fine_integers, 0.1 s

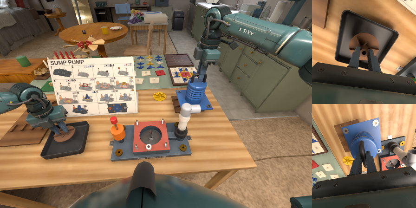R 576 -234 251, 0 2 -100, -100 0 0, 12. L 460 380 77, 1 -1 -100, 25 -97 1, 21. Base. Camera 113 -7 546, 71 -6 -70, -8 -100 0
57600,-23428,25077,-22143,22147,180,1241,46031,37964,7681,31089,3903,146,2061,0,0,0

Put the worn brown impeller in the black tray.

57485,-23407,25676,-22123,22128,169,0,45969,37929,7829,31104,3922,174,1157,-12,-12,-3
